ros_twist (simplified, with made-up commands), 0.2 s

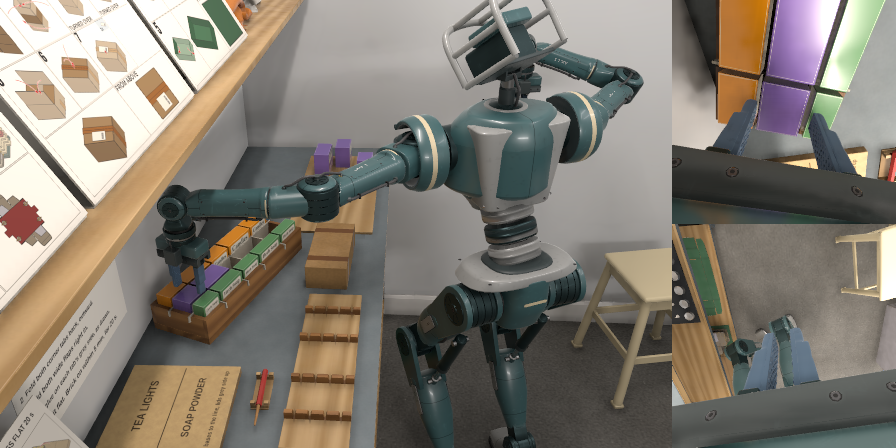R 369 -274 250, 1 -1 -100, -27 -96 1, 15. L 20 792 118, 1 0 -100, -72 -70 -1, 55. Base. Camera -1223 850 943, 82 -27 -49, -33 -94 -3

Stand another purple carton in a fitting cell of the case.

right_twist: {linear: {x: 0.000, y: 0.000, z: 0.000}, angular: {x: 0.00, y: 0.00, z: 0.00}}
right_gripper: {position: 0.015}
left_twist: {linear: {x: 0.106, y: -0.148, z: 0.035}, angular: {x: 0.00, y: 0.00, z: -0.65}}
left_gripper: {position: 0.058}
cmd_vel: {linear: {x: 0.000, y: 0.000}, angular: {z: 0.00}}
